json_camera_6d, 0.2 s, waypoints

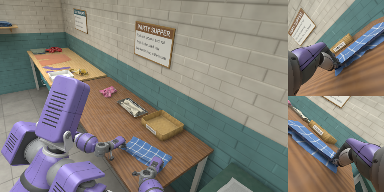R 86 444 1126, 27 52 81, 38 -83 41, 0, tips 14 42 125, 21 51 126, 5 50 125, -12 48 122. L -139 357 1255, 26 52 81, -61 74 -28, 0, tips 12 -46 123, 23 -47 125, 3 -51 127, -13 -48 122. Base. Camera 937, 7 -88 -46
{"right": {"position": [0.086, 0.444, 1.126], "rotation": [-0.887, -0.194, 0.418, 0.376, -0.829, 0.413], "gripper": 0.000, "thumb": [0.014, 0.042, 0.125], "index": [0.021, 0.051, 0.126], "middle": [0.005, 0.050, 0.125], "ring": [-0.012, 0.048, 0.122]}, "left": {"position": [-0.139, 0.357, 1.255], "rotation": [0.748, 0.423, -0.512, -0.610, 0.742, -0.279], "gripper": 0.000, "thumb": [0.012, -0.046, 0.123], "index": [0.023, -0.047, 0.125], "middle": [0.003, -0.051, 0.127], "ring": [-0.013, -0.048, 0.122]}, "base": [0.000, 0.000, 0.000]}

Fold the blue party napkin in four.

{"right": {"position": [0.085, 0.444, 1.126], "rotation": [-0.887, -0.195, 0.418, 0.378, -0.828, 0.415], "gripper": 0.021, "thumb": [0.015, 0.029, 0.124], "index": [0.021, 0.064, 0.125], "middle": [0.004, 0.065, 0.125], "ring": [-0.013, 0.063, 0.122]}, "left": {"position": [-0.140, 0.358, 1.255], "rotation": [0.747, 0.425, -0.511, -0.612, 0.740, -0.279], "gripper": 0.023, "thumb": [0.016, -0.026, 0.125], "index": [0.021, -0.067, 0.125], "middle": [0.005, -0.064, 0.126], "ring": [-0.013, -0.063, 0.122]}, "base": [0.001, 0.000, 0.000]}
